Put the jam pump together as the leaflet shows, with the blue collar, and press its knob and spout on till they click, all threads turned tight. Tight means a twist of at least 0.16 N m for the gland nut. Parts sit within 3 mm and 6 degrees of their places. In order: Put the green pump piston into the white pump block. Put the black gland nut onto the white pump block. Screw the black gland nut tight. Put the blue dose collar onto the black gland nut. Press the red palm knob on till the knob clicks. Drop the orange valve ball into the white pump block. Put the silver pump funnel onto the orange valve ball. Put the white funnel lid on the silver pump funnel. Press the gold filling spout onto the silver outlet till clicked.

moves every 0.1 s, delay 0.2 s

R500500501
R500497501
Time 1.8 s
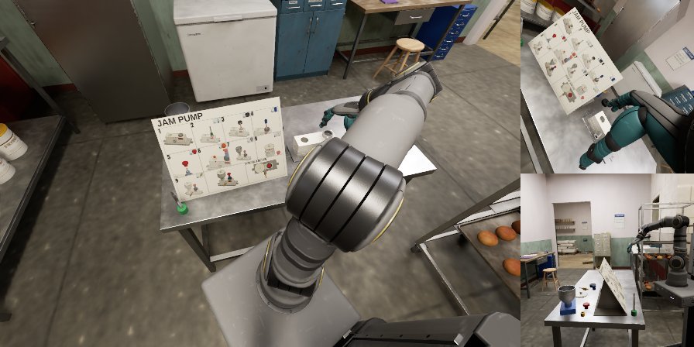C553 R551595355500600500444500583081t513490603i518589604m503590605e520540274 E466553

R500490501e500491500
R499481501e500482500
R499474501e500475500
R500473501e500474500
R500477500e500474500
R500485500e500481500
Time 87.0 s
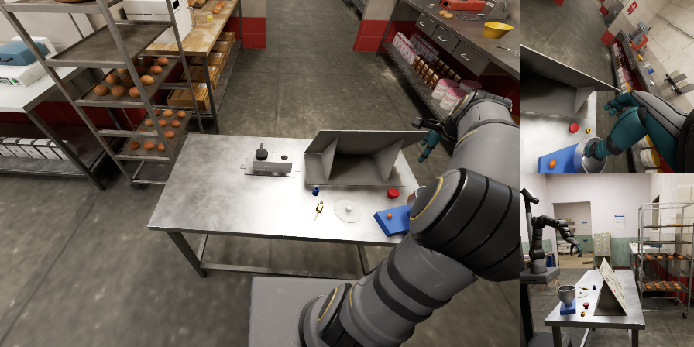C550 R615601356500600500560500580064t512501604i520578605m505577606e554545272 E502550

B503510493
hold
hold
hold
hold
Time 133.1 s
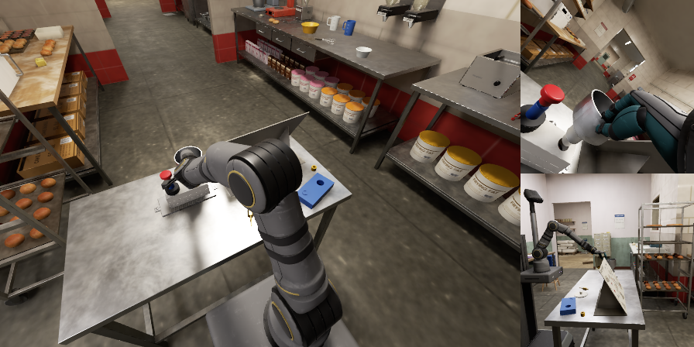C546 R438630382488591539471459587000t513533605i520543606m504543604e502552299 E472546

R502500504497499499500
R502500504496499499500
R501500504496500499500
R501499502t502522490
hold
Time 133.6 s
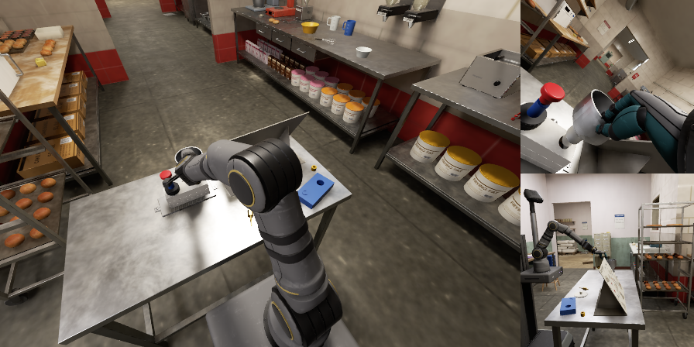C546 R438630383488593535470463588000t513533605i520543606m504544604e502553299 E472546

hold
hold
R501499501
hold
hold
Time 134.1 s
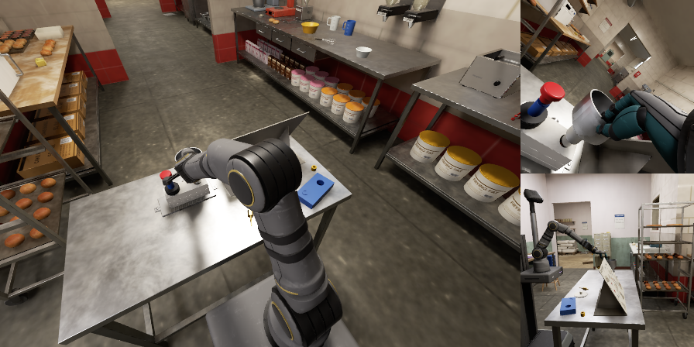C546 R438630383489594533470465589000t512533605i520543606m504544605e502553300 E472546

hold
R499501500
R498504500
R498505500
R499505501
R500504501
R501504500
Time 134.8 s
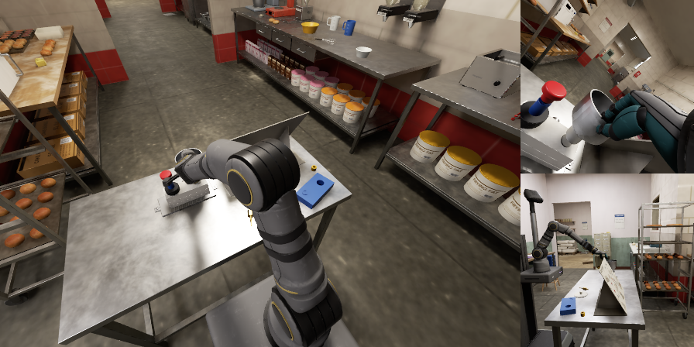C546 R438632383489594533470465589000t512533605i520543606m504544605e501553300 E472546

hold
hold
hold
R501503501500500501500
R502507500
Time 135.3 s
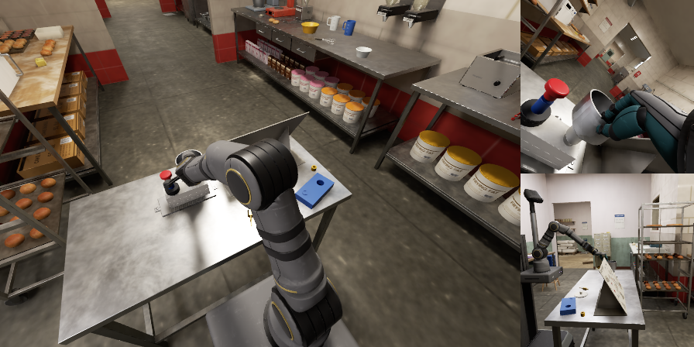C546 R438633383489594533470465589000t512533605i520543606m504544605e501554301 E472546

R503510500500500502500
R503510500
R503509500500500502500
R503507500
R502504500
